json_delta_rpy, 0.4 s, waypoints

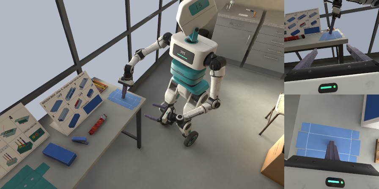R 563 -231 816, 36 13 -92, 36 -93 1, 0. L 468 14 794, 35 -93 -14, -94 -35 0, 128. Base. Camera 1155 745 1919, -46 -56 -69, -77 63 0

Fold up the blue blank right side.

{"right": {"position": {"x": -18.4, "y": 51.4, "z": -6.0}, "rotation": {"roll": -1.0, "pitch": 4.3, "yaw": 0.3}}, "left": {"position": {"x": 0.4, "y": -0.1, "z": 0.0}}, "base": {"forward": -0.2, "left": 0.0, "turn_left": 0.0}}
